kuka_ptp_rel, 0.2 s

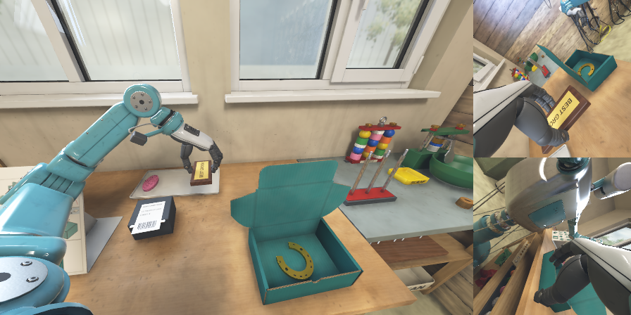R joints 42 50 -16 96 120 -102 -94, 418 -250 120, 11 49 -86, -57 75 35, 64, tips 15 7 125, 21 87 126, 4 86 126. L joints 55 72 -13 116 98 -88 -15, 436 336 235, 9 5 -100, -63 77 -1, 49, tips 15 -12 124, 22 -76 125, 5 -76 125. Torso joints 266. Base. Head 32 30. Camera 161 48 495, 73 46 -50, 53 -85 0

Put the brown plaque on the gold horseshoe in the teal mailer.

R: GRIP(64.4)
L: PTP_REL {A1 6.36, A2 -4.08, A3 -3.08, A4 5.41, A5 1.80, A6 -3.58, A7 11.75}
L: GRIP(34.3)
